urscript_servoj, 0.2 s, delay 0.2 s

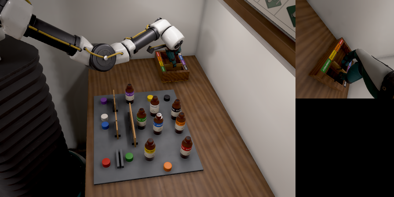R joints 37 32 58 50 -65 -68, 598 -475 80, 23 -23 -95, 75 66 3, 29, tips 15 24 124, 24 68 125, 6 69 125, -10 42 59, -22 41 53. Torso joints 447. Base. Camera -330 -868 735, 64 37 -67, 52 -85 3
servoj([0.6510, 0.5530, 1.0203, 0.8759, -1.1278, -1.1801])
rq_move(177)
set_thumb([0.015, 0.024, 0.124])
set_index([0.024, 0.068, 0.125])
set_middle([0.006, 0.069, 0.125])
set_ring([-0.010, 0.042, 0.059])
set_little([-0.022, 0.041, 0.053])
set_torso([0.447])
set_base([0.000, 0.000, 0.0000])

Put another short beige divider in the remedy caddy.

servoj([0.3299, 0.6024, 1.5261, 0.6408, -1.1183, -0.6104])
rq_move(159)
set_thumb([0.015, 0.021, 0.124])
set_index([0.024, 0.073, 0.125])
set_middle([0.006, 0.072, 0.125])
set_ring([-0.010, 0.041, 0.063])
set_little([-0.022, 0.039, 0.058])
